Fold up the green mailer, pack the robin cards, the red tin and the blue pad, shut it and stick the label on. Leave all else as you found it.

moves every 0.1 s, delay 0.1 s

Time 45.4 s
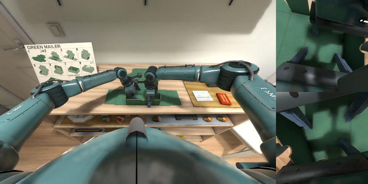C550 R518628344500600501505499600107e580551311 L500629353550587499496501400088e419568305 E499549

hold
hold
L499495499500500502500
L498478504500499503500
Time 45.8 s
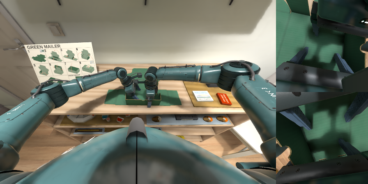C550 R518628345500600503505497600107e581551310 L500628352548587497496499400089e419568304 E499549

L493473521503498507500
L487485532504498513500
L484495539505499516500
L482498541505499518495
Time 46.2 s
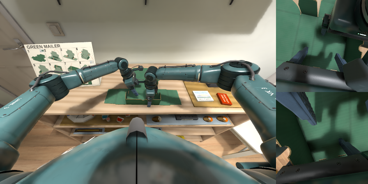C550 R518628345500600503505497600108e581551310 L496620361537593502498503400089e422561308 E499549

L479499538504499518500
L477499532503499518500
L471499520501499517500e518486505
L469499509499499515500e505487502
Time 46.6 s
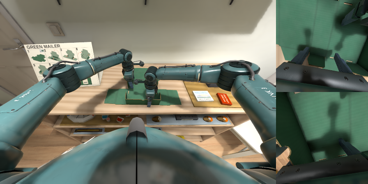C550 R518628345500600503505497600108e580551310 L486619375511599507497507400084e436555312 E499549

L479500503499499509500
L493502502
hold
hold
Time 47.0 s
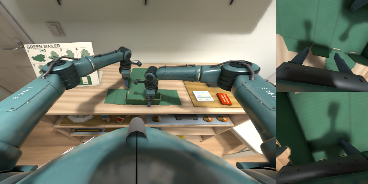C550 R518628345500600503505497600108e581551310 L479618375500600506497506400084e437551313 E499549

hold
hold
hold
L501504503
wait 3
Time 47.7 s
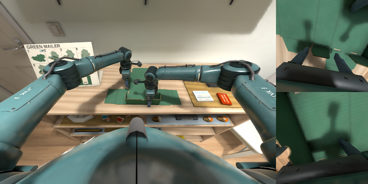C550 R518628345500600503505497600108e581550310 L479618376500600506497506400084e438551313 E499549

L499502498
L499503495
L500504494499500500500
L500503493
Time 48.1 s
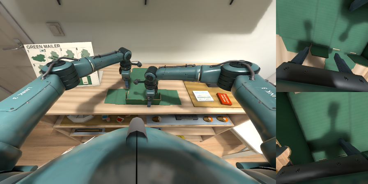C550 R518628345500600503505497600108e581550310 L479619374500600506497506400084e436551312 E499549

L500496489498500500500
L500492483496500500500
L500492479
L500495477495501501488
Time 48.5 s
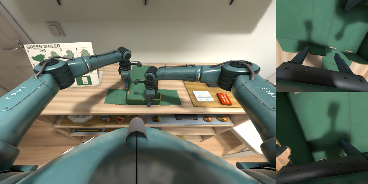C550 R518628345500600503505497600108e581551310 L479614370500600506498506400085e429549312 E499549

L500499477494501501500
L500503478493500500476
L499507479493500500500
L499510480493500501467
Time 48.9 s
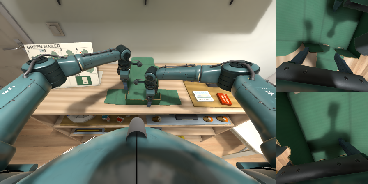C550 R518628345499600503505497600108e581551310 L479611363500600504497504400085e425548311 E499549

L499515481492500501500
L498518482492500500500
L498519481490500500500e497506498
L498518482489500501500
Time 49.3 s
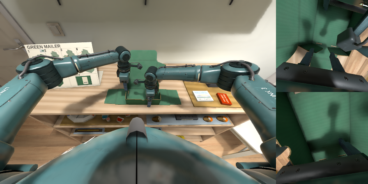C550 R518628345499600503505497600108e580551310 L480610356500600500497500400052e422549311 E499549

L498517489
L499517497497500501500
L498518501501500500500
L499520502502500500500
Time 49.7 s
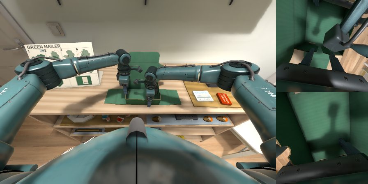C550 R518628345499600503505497600108e580551311 L480612351500600494497494400051e421549311 E499550

R501514498494500499500 L498521501500500500500
hold
hold
L499520498498500501490
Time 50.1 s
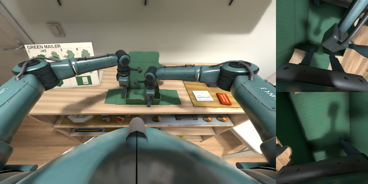C550 R518628346500600502505498600107e580551311 L480613351500600498497498400051e420549310 E499549

L499520497497500501500
L499518496
L499516495497499500500
hold
